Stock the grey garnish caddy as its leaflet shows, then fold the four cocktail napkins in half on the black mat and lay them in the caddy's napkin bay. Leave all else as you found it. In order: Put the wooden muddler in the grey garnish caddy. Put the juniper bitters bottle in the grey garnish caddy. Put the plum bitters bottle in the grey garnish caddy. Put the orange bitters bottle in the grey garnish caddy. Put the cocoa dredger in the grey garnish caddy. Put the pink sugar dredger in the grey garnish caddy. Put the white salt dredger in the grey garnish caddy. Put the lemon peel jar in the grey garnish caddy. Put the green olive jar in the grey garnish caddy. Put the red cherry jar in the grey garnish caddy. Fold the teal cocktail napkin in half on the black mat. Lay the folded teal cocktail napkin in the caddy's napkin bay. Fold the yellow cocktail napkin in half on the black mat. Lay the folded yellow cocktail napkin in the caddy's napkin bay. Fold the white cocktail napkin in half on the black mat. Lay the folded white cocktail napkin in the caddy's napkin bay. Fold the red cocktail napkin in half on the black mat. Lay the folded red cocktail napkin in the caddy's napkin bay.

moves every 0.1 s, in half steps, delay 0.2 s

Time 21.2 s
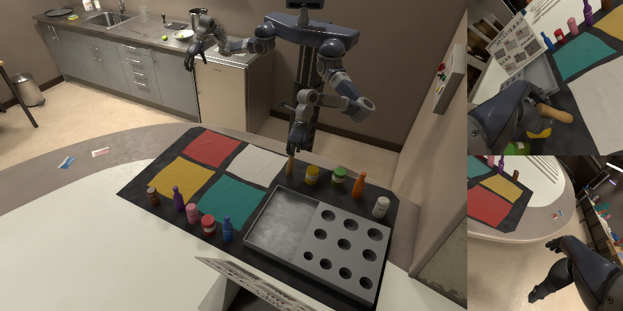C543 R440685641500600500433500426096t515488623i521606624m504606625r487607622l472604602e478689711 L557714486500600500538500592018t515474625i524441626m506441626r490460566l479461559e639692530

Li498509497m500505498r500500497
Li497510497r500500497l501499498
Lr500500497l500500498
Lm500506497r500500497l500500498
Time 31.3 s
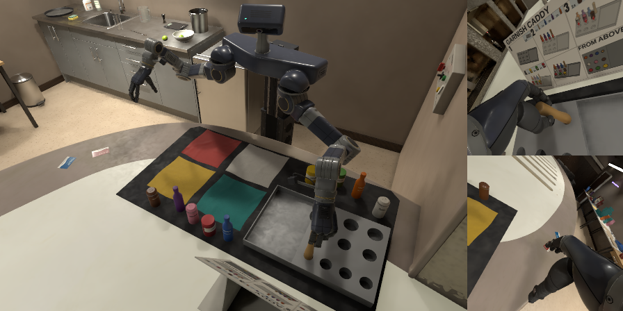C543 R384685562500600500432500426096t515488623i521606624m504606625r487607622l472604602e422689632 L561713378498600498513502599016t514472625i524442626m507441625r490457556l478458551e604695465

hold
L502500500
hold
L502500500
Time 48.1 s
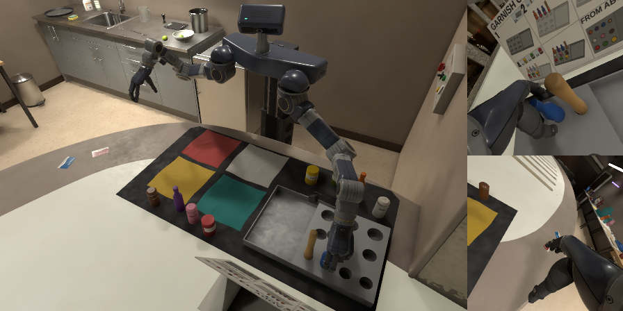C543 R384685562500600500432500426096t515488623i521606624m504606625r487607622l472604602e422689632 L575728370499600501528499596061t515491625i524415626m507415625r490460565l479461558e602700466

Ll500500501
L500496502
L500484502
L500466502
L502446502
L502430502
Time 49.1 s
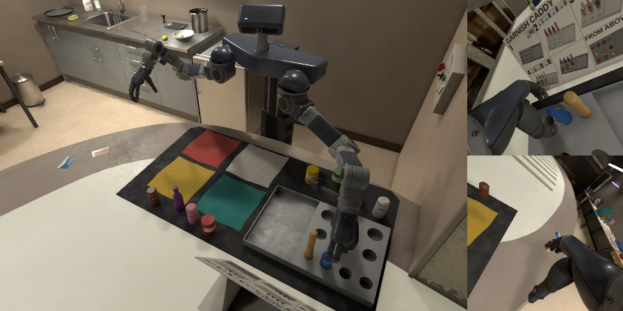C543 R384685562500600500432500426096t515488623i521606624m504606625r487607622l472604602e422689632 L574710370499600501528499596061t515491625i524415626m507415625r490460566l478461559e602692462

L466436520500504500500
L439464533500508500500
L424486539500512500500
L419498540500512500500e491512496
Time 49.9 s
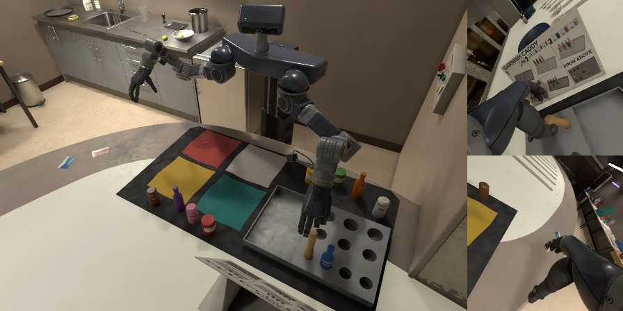C543 R384685562500600500432500426096t515488623i521606624m504606625r487607622l472604602e422689632 L549694382500600500539500592061t515491625i524415626m507415625r490460566l478461559e599685457

L417504541502512502500e474506485
L417502541500512502500
L419502542500510500500
L419502542500510500500
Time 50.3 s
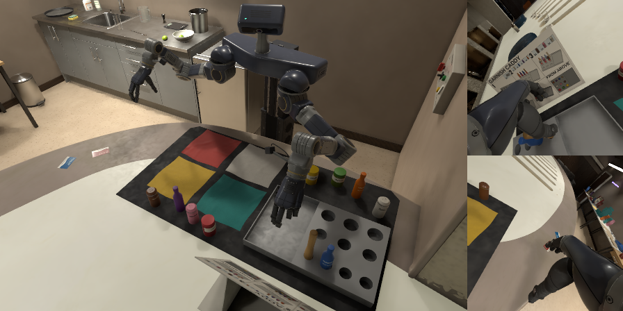C543 R384685562500600500432500426096t515488623i521606624m504606625r487607622l472604602e422689632 L531695391499600501547500588061t515491625i524415626m507415625r490460566l478461559e594686454

L419504542500512500500e463496481
L419504542500512500500e463492481
L419502542500510502500
L419502542500510502500
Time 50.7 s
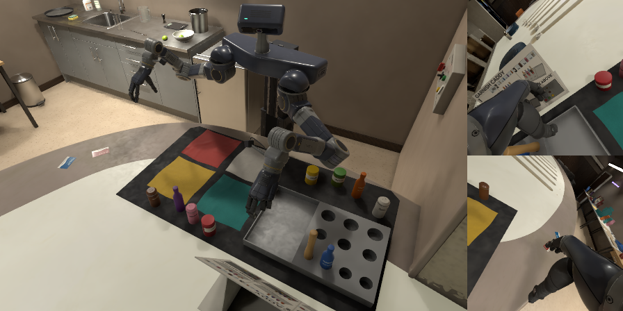C543 R384685562500600500432500426096t515488623i521606624m504606625r487607622l472604602e422689632 L515695399500600501553499585061t515491625i524415626m507415625r490460566l478461559e588687451

L419502542500512500500
L419502542500512500500
L419502540500510500500e448488484
L419504540500510500500e448486486
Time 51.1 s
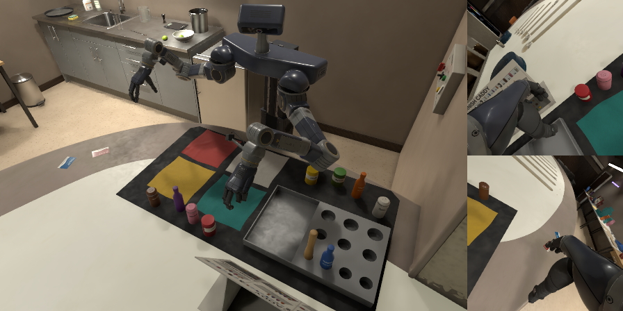C543 R384685562500600500432500426096t515488623i521606624m504606625r487607622l472604602e422689632 L494696409500600501561500579061t515491625i524415626m507415625r490460566l478461559e575686447

L421504540500512502500e443492489
L421502542500512502500e443492491
L419502542500510500500
L419502542500510500500
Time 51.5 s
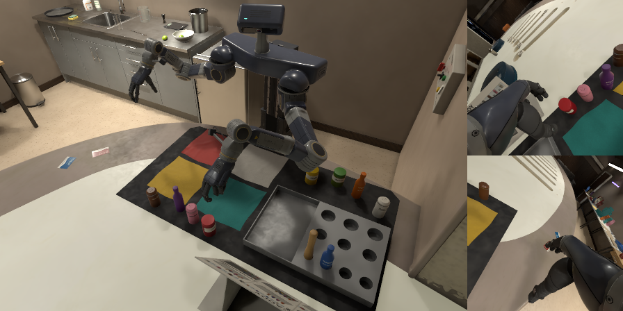C543 R384685562500600500432500426096t515488623i521606624m504606625r487607622l472604602e422689632 L478697416500600501566500575061t515491625i524415626m507415625r490460566l478461559e567684445

L419504542500512502500
L421502540498512502500
L421502540498510500500e436486506
L421504540500510500500e433484510
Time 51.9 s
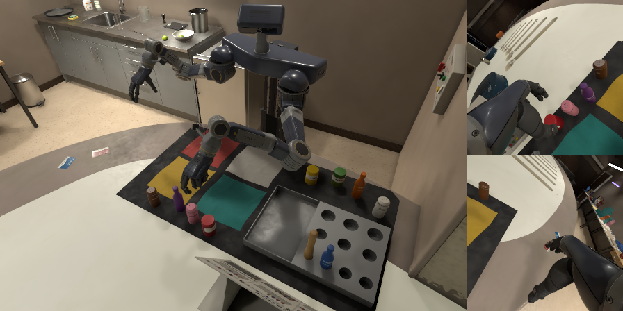C543 R384685562500600500432500426096t515488623i521606624m504606625r487607622l472604602e422689632 L458698426500600500573500568061t515491625i524415626m507415625r490460566l478461559e548681444

L424514539500512502500e439494513
L430528536500512502500
L452554526
L477576514
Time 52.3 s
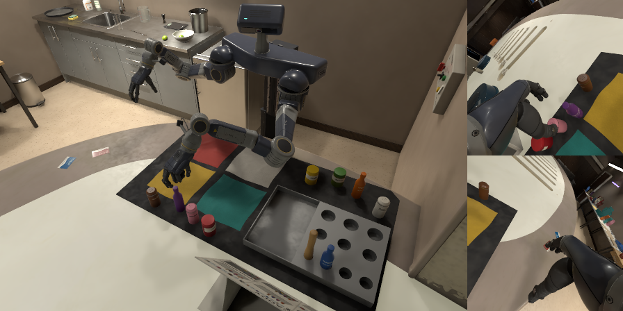C543 R384685562500600500432500426096t515488623i521606624m504606625r487607622l472604602e423689632 L442701434500600500578500562061t515491625i524415626m507415625r490460566l478461559e538679446

L495582505
L502576500e513540507
L504566499e511532506
L504554501e511528506
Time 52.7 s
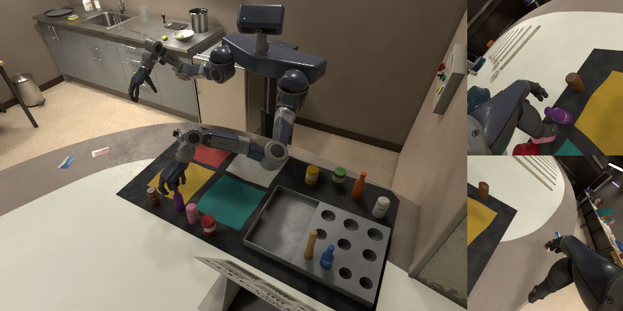C543 R384685562500600500432500426096t515488623i521606624m504606625r487607622l472604602e422689632 L437719437500600500579500561061t515491625i524415626m507415625r490460566l478461559e534688449

L504540503
L504528501
L502514498
L504504499
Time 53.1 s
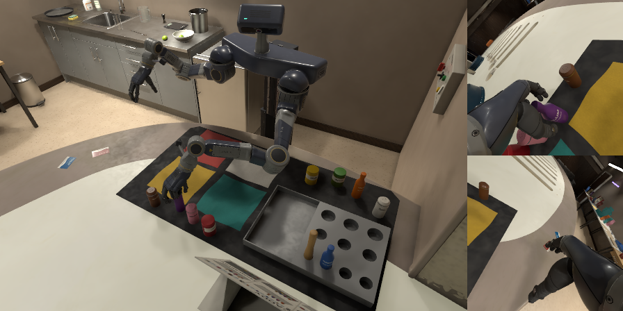C543 R384685562500600500432500426096t515488623i521606624m504606625r487607622l472604602e423689632 L437728437500600500579500561061t515491625i524415626m507415625r490460566l478461559e536692450

hold
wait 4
L505500497
hold
hold
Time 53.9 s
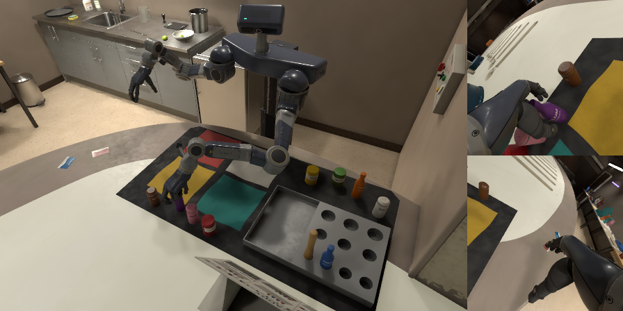C543 R384685562500600500432500426096t515488623i521606624m504606625r487607622l472604602e423689632 L437729436500600500579500561061t515491625i524415626m507415625r490460566l478461559e536694450

hold
Lt500496500i500504500m500505500
hold
Lt500496500i500504500m500505500
Lt500496500i500505500m500505500
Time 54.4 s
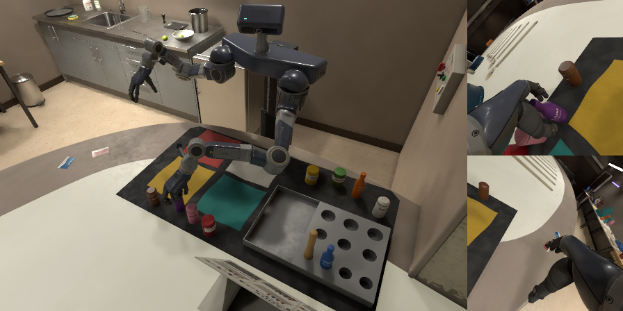C543 R384685562500600500432500426096t515488623i521606624m504606625r487607622l472604602e423689632 L437729436500600500579500561056t515489625i524417626m507418625r490460566l478461559e536694450

Lt500496500i500505500m500505500
Lt500496500i500505500m500505500
Lt500496500i500506500m500505500
Lt500496500i500506500m500505500
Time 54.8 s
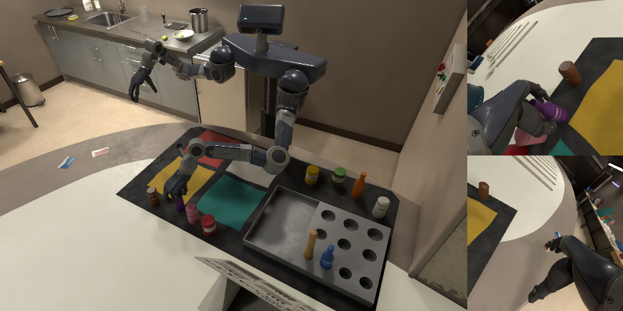C543 R384685562500600500432500426096t515488623i521606624m504606625r487607622l472604602e423689632 L437729436500600500579500561044t515484625i524424626m507425625r490460566l478461559e536694450

Lt500496500i500506500m500505500
Lt500495500i500506500m500505500
Lt500495500i500506500m500505500
Lt500498499i500502499m500501500
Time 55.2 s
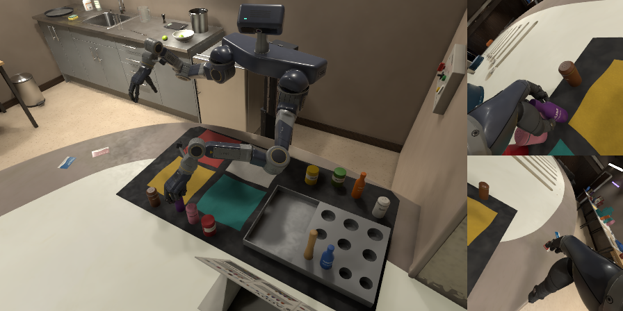C543 R384685562500600500432500426096t515488623i521606624m504606625r487607622l472604602e423689632 L437729436500600500579500561034t515480625i524431626m507431625r490460566l478461559e536694450

Lt500490498i499505499m500503499r500500499l501500499
Lt501482496i499508498m499506498r500500497l501500497
Lt502478495i499511497m499509497
Lt502480495r500500497l501500497
Lt502479494i498513496m500510496r500500497
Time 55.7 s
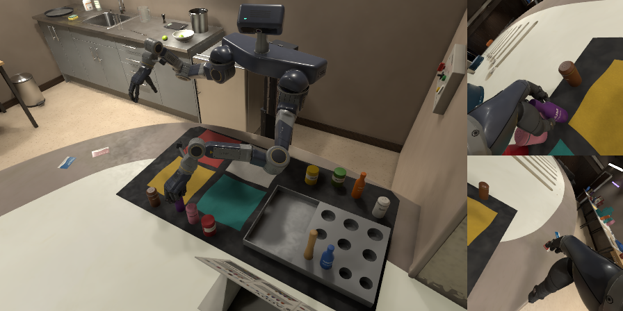C543 R384685562500600500432500426096t515488623i521606624m504606625r487607622l472604602e423689632 L437729436500600500579500561032t515478624i524431626m506432625r490460565l479461558e536694450

Ll500500498
Lt502479495r500500497l500500498
hold
Li498512497m500509497r500499497l500499498
L504488501
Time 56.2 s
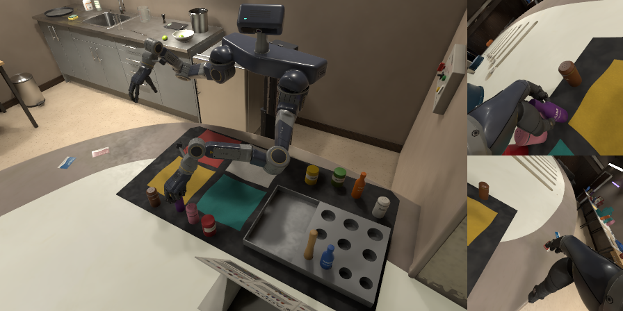C543 R384685562500600500432500426096t515488623i521606624m504606625r487607622l472604602e423689632 L437729436500600500579500561030t515478624i524432625m506433625r490460560l479460554e536694450

L504474501
L502454500r500499499l500499499
L502438502
L506420501e490456490
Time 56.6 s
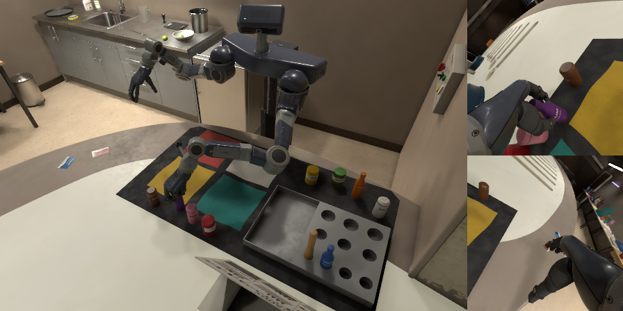C543 R384685562500600500432500426096t515488623i521606624m504606625r487607622l472604602e423689632 L437726436500600500579500561030t515478624i524432626m506433625r490459558l479459552e536692450

L511412498r499499499l500499499e494450489
L524414490e504456489
L544424482500496500500e521466488
L564440471500490500500e535478486
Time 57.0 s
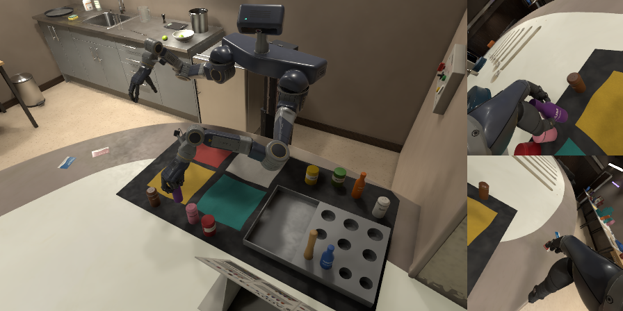C543 R384685562500600500432500426096t515488623i521606624m504606625r487607622l472604602e423689632 L438711436500600500579500561030t515478624i524432626m506433625r490458557l478458551e534684448

L577460468500486500500e547490487
L584472465500486500500e555496488
L584476463500488500500e559498491
L584478463500488500500e560496493
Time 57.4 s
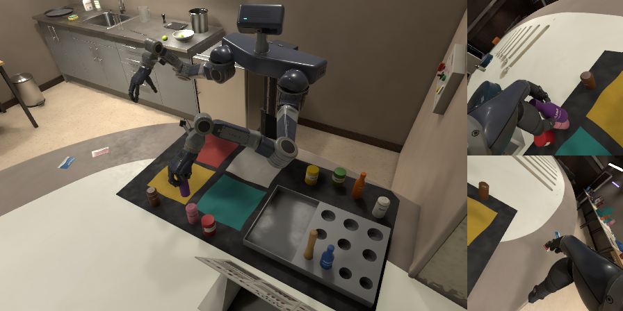C543 R384685562500600500432500426096t515488623i521606624m504606625r487607622l472604602e423689632 L452698429500600500574500567030t515478624i524432626m506433625r490458556l478458551e546679444

L584478465500488500500
L584476463500486500500
L584478463500486498500
L584478465500488498500
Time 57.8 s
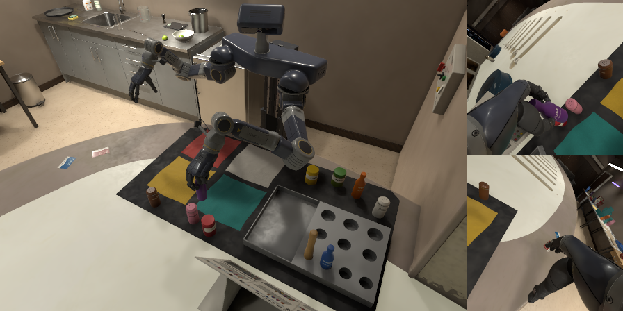C543 R384685562500600500432500426096t515488623i521606624m504606625r487607622l472604602e423689632 L470693421499600499567501574030t515478624i524432626m506433625r490458556l478458551e559680443

L584476465500488500500e552496506
L584476465500488500500e551494508
L584476465500488500500e551494510
L582478465500488500500e545490508
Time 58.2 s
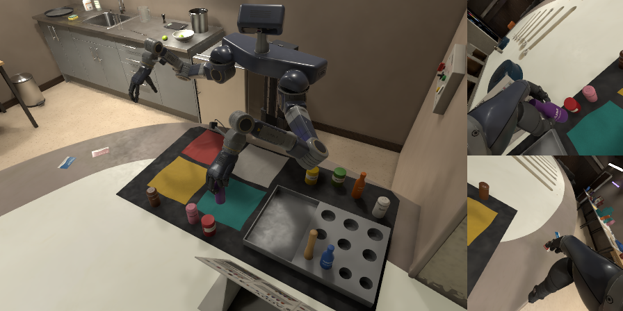C543 R384685562500600500432500426096t515488623i521606624m504606625r487607622l472604602e423689632 L486689414500600499561501579030t515478624i524432626m506433625r490458556l478458551e568680444

L582478465500486498500e547492511
L584476463500486498500e543492512
L584476465500488500500e542492514
L584478465500488500500e536492513
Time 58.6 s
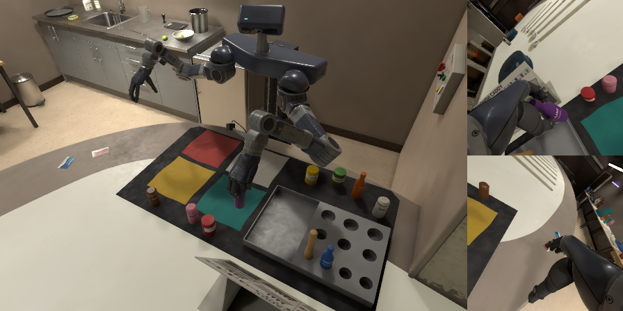C543 R384685562500600500432500426096t515488623i521606624m504606625r487607622l472604602e422688632 L506684405500600500552500586030t515478624i524432626m506433625r490458556l478458551e582678447

L584476465500486500500e532488512
L582478465500486500500e534490515
L582482465500484500500e530490514
L582486463500486500500e528490513
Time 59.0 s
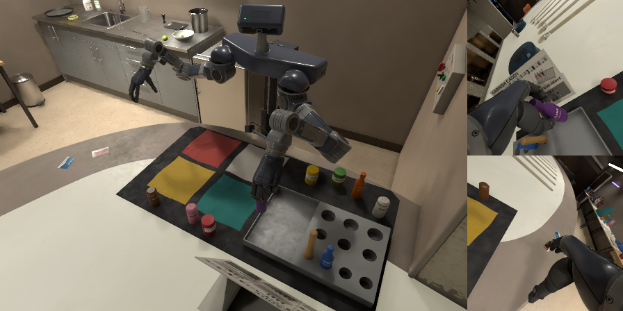C543 R384685562500600500432500426096t515488623i521606624m504606625r487607622l472604602e422689632 L524679396500600500543500590030t515478624i524432626m506433625r490458556l478458551e590676450

L585488461500488500500
L585490461498490500500
L583494461498490498500
L583498461500490498500
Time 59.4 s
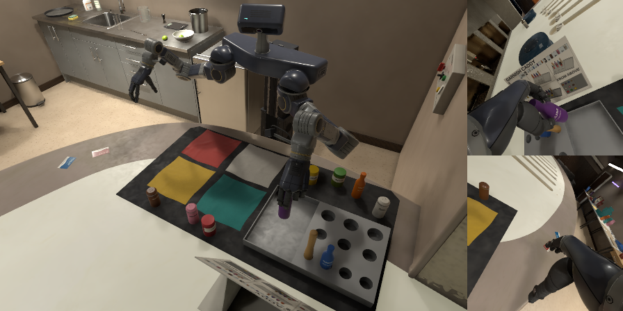C543 R384685562500600500432500426096t515488623i521606624m504606625r487607622l472604602e422689632 L542677387500600500534500594030t515478624i524432626m506433625r490458556l478458551e596675453

L583500461500490500500e518490512
L581502460498490500500e516492511
L583504461498488500500e511488506
L581502458498488500500
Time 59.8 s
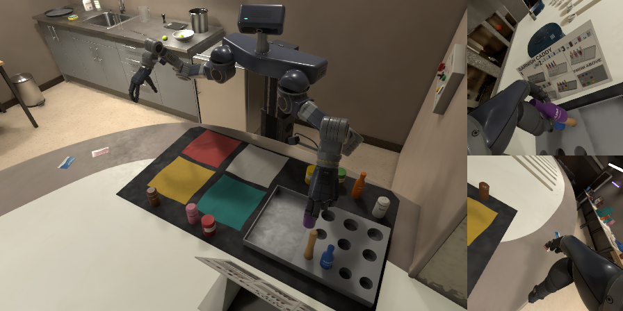C543 R384685562500600500432500426096t515488623i521606624m504606625r487607622l472604602e422689632 L558677379500600500528500596030t515478624i524432626m506433625r490458556l478458551e599673455

L581504458500490500500
L579508460500490500500
L576516461498488500500
L560536471498490500500
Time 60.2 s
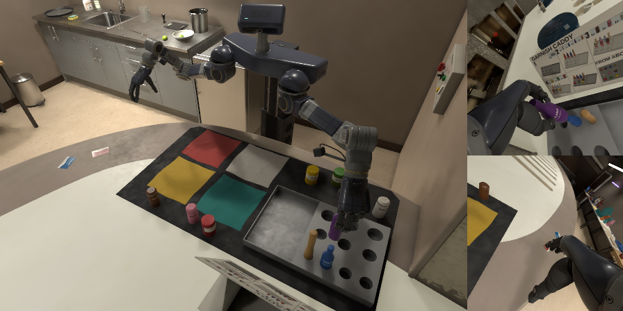C543 R384685562500600500432500426096t515488623i521606624m504606625r487607622l472604602e423689632 L576678369500600500520500598030t515478624i524432626m506433625r490458556l478458551e600670456

L536564484
L513582496e512552512
L504588501e513556517
L501586504e509556516
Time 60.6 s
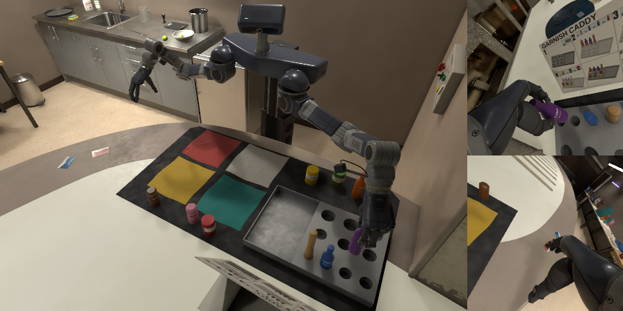C543 R384685562500600500432500426096t515488623i521606624m504606625r487607622l472604602e423689632 L589687362500600500513500599030t515478624i524432626m506433625r490458556l478458551e600672456

L499580504e503552515
L499572504e500544512
L499558504e498534510
L499546504e499526508
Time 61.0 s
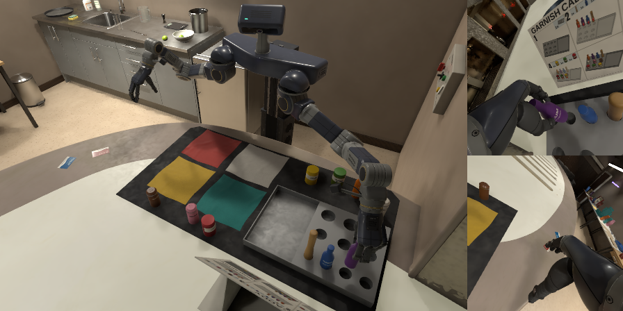C543 R384685562500600500432500426096t515488623i521606624m504606625r487607622l472604602e422688632 L589708362500600500513500599030t515478624i524432626m506433625r490458556l478458551e602687460

L500532502
L500518502
L500506502
hold
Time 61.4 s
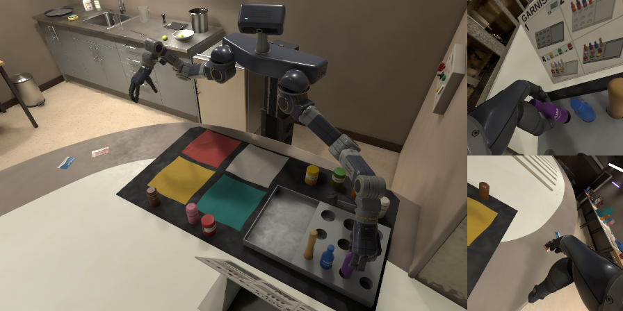C543 R384685562500600500432500426096t515488623i521606624m504606625r487607622l472604602e422689632 L589717362500600500513500599030t515478624i524432626m506433625r490458556l478458551e602690461

hold
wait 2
L499496506
hold
hold
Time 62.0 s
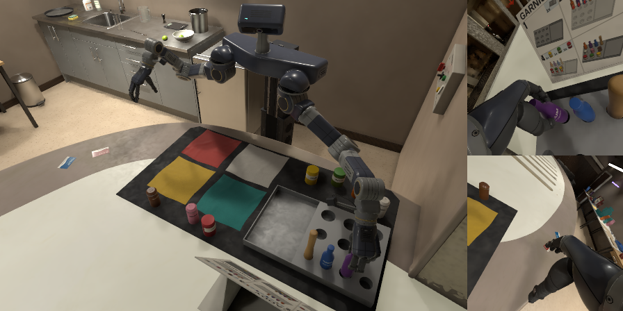C543 R384685562500600500432500426096t515488623i521606624m504606625r487607622l472604602e422689632 L589719362500600500513500599030t515478624i524432626m506433625r490458556l478458551e602691461

L499496504
hold
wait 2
L500500500
L500502500
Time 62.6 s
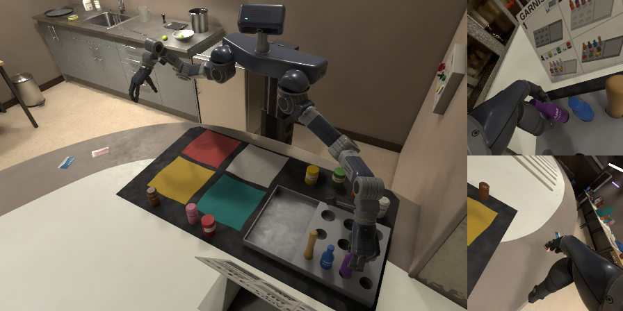C543 R384685562500600500432500426096t515488623i521606624m504606625r487607622l472604602e422689632 L589718363500600500513500599030t515478624i524432626m506433625r490458556l478458551e602691462

L500506502
L502508502t503479495i498513497r500499499
L502508502
L501508504
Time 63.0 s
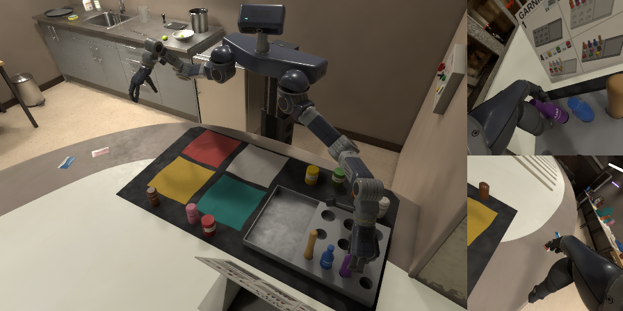C543 R384685562500600500432500426096t515488623i521606624m504606625r487607622l472604602e422689632 L589720362500600500513500599030t515478624i524432626m506433625r490458556l478458551e602692462

L499508504
L500508502
L500508502
L502508502
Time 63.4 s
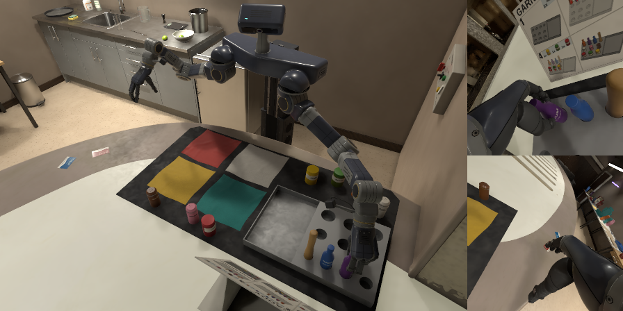C543 R384685562500600500432500426096t515488623i521606624m504606625r487607622l472604602e422689632 L589722362500600500513500599030t516478624i524432626m506433625r490457556l478458551e602693462

L502508502
L501510504
L499510504
L500508502
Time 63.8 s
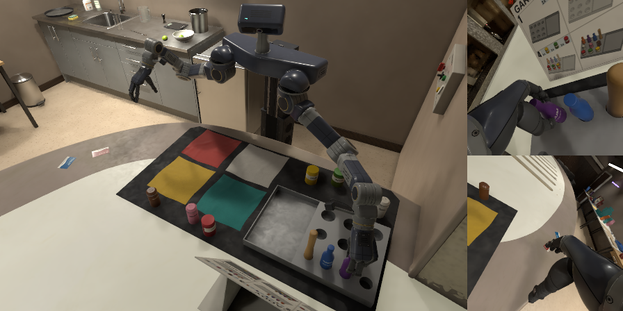C543 R384685562500600500432500426096t515488623i521606624m504606625r487607622l472604602e422689632 L589725362500600500513500599030t516478624i524432626m506433625r490457556l478458551e601694462

L500506502
L502508502
L502508502
L499506504
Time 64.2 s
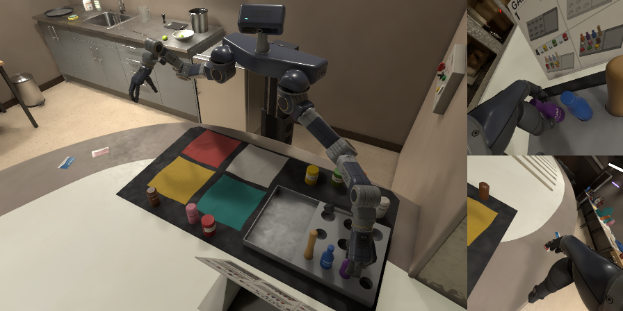C543 R384685562500600500432500426096t515488623i521606624m504606625r487607622l472604602e422689632 L589727362500600500513500599030t516478624i524432626m506433625r490457556l478458551e601696463

L499508504
L500498502t501479495i498513496
hold
hold
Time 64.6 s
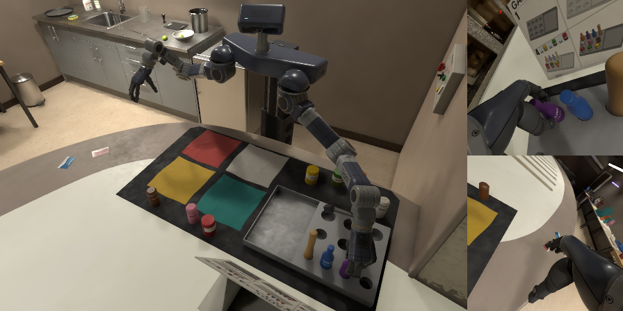C543 R384685562500600500432500426096t515488623i521606624m504606625r487607622l472604602e422689632 L589728362500600500513500599030t516478624i524432626m506433625r490457556l478458551e601696463

hold
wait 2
Lt501488497i499507498m500505498
Lt500499500i500501500m500501500
Lt500501500i500499500m500499500
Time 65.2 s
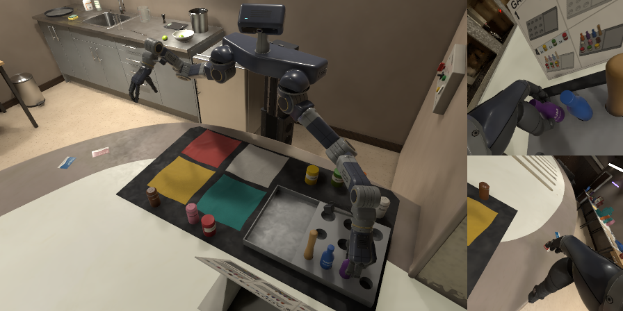C543 R384685562500600500432500426096t515488623i521606624m504606625r487607622l472604602e422689632 L589728362500600500513500599033t515480625i524432626m506433625r490457556l478458551e601696463

Lt500502500i500497500m500497500
Lt500503500i500496500m500496500
Lt500506500i500491500m500492500r500501502l500501501
Lt500512500i500486500m500485500r500502504l500501503
Lt500508500l500501504
Lr500501506l501502506
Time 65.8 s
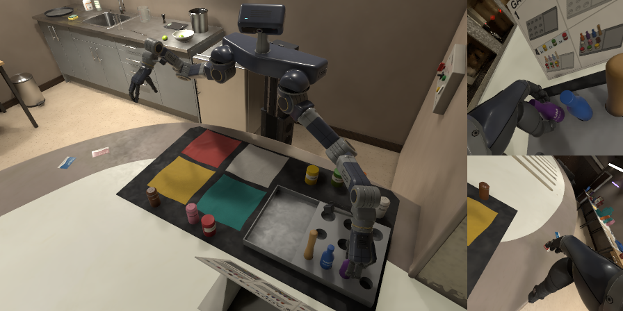C543 R384685562500600500432500426096t515488623i521606624m504606625r487607622l472604602e422689632 L589728362500600500513500599041t515483625i524426626m506428625r490457556l478458551e601696463

hold
Ll500500502
Lr500500502l500500502
Lr500500502
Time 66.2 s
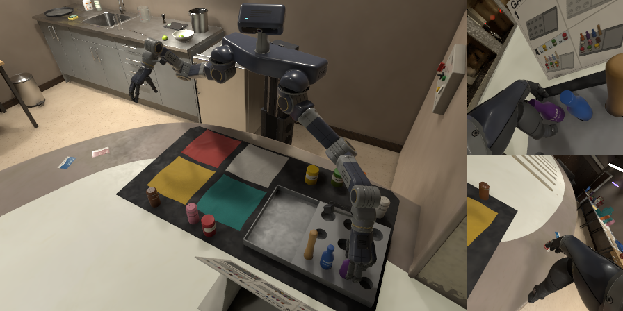C543 R384685562500600500432500426096t515488623i521606624m504606625r487607622l472604602e422689632 L589728362500600500513500599061t515491625i524415626m506415625r490459563l478460558e601696463

Lr500500502
hold
R502496502 L502496502
R502488502e498488500 L502486502e500488500
R500474502e500474500 L500472502e500474500
R499460504e498462498 L499460504e498462500
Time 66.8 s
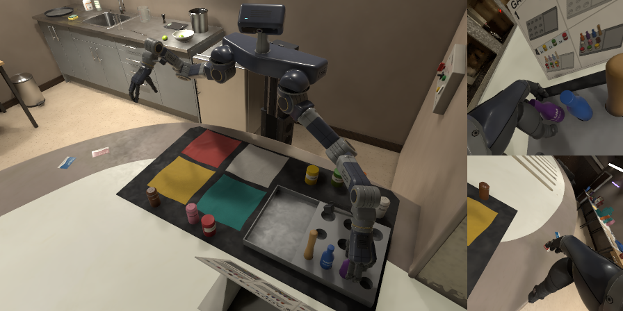C543 R384685562500600500432500426096t515488623i521606624m504606625r487607622l472604602e422688632 L589728362500600500513500599061t515491625i524415626m506415625r490459566l478460559e601696463

R501450504e496454497 L501450504e498456498
R502452502e496454497 L502450502e498456498
R502458502e498458500 L502456502e498458498
R502458502e498458500 L500456502e498458498
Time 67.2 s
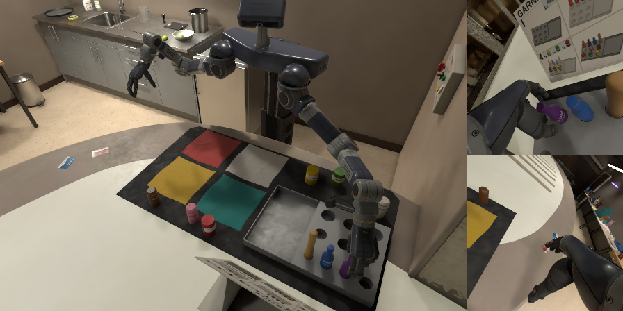C543 R384675562500600500432500426096t515488623i521606624m504606625r487607622l472604602e422678632 L589718362500600500513500599061t515491625i524415626m506415625r490459566l478460559e601686463

R502460502e498460500 L500460502e500460500
R500462502e498462498 L500460502e500462500
R500464502e500464498 L502464502e498464500
R502462502e500462500 L502460502e498460500
